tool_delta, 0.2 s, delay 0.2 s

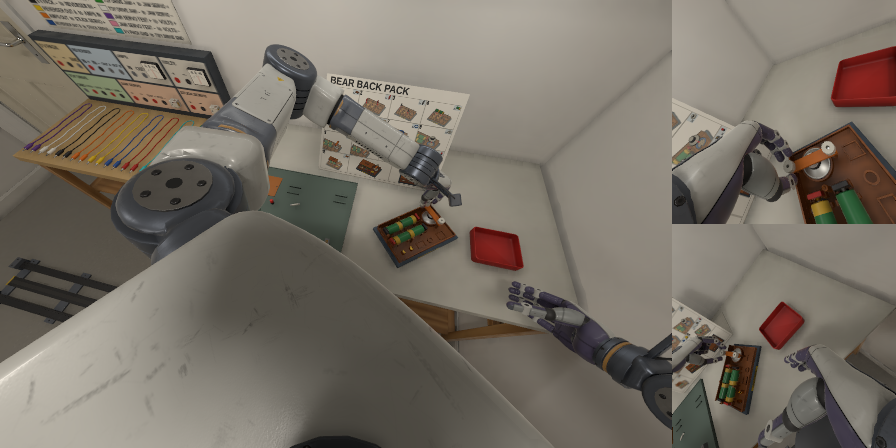R 381 488 101, -74 41 53, 66 60 45, 96, tips 15 -12 123, 21 106 124, 4 106 125, -13 107 122, -28 104 102. L 283 562 398, 0 100 -1, -85 0 -53, 24, tips 15 -27 125, 24 -66 125, 7 -66 125, -10 -40 66, -21 -39 60. Base. Head 47 60. Camera 634, 0 87 49, 100 0 0

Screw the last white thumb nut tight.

R500500500t500500500i500500500r500500500l500500500 L501499500500500405501t500500500i499500501m500500500r500500500l501500499 B500500500
